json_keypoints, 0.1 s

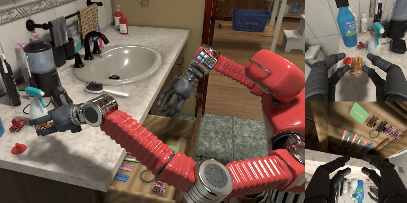R 599 101 855, 56 26 -79, -42 91 0, 27, tips 18 -22 146, 18 21 146, -18 21 146, -18 -21 146. L 912 386 932, 90 -12 -41, -19 -97 -14, 51, tips 18 34 146, 18 -34 147, -18 -24 149, -18 23 149. Camera 413 917 1392, 23 -82 -52, -96 -27 -1
{"right": {"points": [531.5, 69.6, 949.9, 608.7, 79.3, 855.5, 588.7, 122.3, 855.5], "thumb": [17.9, -22.0, 146.2], "index": [18.4, 21.4, 146.4], "middle": [-18.4, 21.2, 146.1], "ring": [-18.4, -21.2, 146.3]}, "left": {"points": [803.5, 400.6, 981.4, 905.1, 351.5, 927.1, 918.7, 421.0, 936.9], "thumb": [18.4, 33.7, 146.4], "index": [18.4, -33.8, 146.8], "middle": [-18.4, -23.7, 149.4], "ring": [-18.4, 23.4, 149.4]}}

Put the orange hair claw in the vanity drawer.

{"right": {"points": [530.5, 69.1, 950.3, 607.6, 78.8, 855.9, 587.6, 121.8, 855.8], "thumb": [17.9, -21.8, 146.2], "index": [18.4, 21.6, 146.4], "middle": [-18.4, 21.5, 145.7], "ring": [-18.4, -21.8, 146.4]}, "left": {"points": [802.5, 400.2, 982.4, 904.1, 351.0, 928.2, 917.8, 420.5, 937.9], "thumb": [18.4, 33.6, 146.8], "index": [18.4, -34.0, 146.9], "middle": [-18.4, -18.3, 148.3], "ring": [-18.4, 18.2, 148.2]}}
